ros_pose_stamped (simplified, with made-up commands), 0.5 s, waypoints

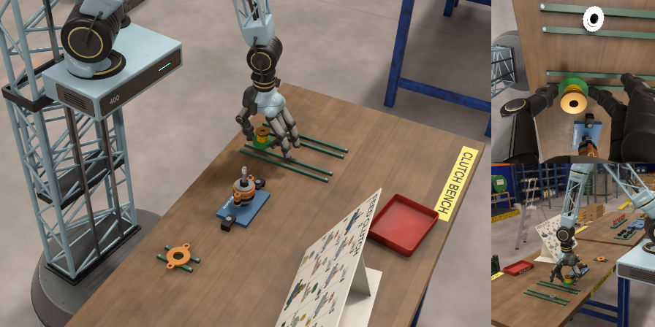R 478 207 64, 1 -1 -100, 99 12 1, 50, tips 0 -38 176, 30 94 177, 0 36 178, -30 94 176. Base. Camera 1299 -1072 1256, -43 63 -65, 82 58 1
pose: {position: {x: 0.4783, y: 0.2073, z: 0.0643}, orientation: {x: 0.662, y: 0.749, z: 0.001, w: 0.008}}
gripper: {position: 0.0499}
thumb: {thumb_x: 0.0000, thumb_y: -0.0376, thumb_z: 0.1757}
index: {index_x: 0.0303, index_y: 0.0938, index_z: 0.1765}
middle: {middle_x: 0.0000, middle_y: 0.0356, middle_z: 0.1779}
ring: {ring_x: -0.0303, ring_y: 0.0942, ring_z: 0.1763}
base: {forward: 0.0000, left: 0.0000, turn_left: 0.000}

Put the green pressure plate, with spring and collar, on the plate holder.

pose: {position: {x: 0.4787, y: 0.2081, z: 0.0512}, orientation: {x: 0.663, y: 0.749, z: 0.006, w: 0.007}}
gripper: {position: 0.0355}
thumb: {thumb_x: 0.0000, thumb_y: -0.0222, thumb_z: 0.1719}
index: {index_x: 0.0303, index_y: 0.0946, index_z: 0.1765}
middle: {middle_x: 0.0000, middle_y: 0.0137, middle_z: 0.1720}
ring: {ring_x: -0.0303, ring_y: 0.0943, ring_z: 0.1762}
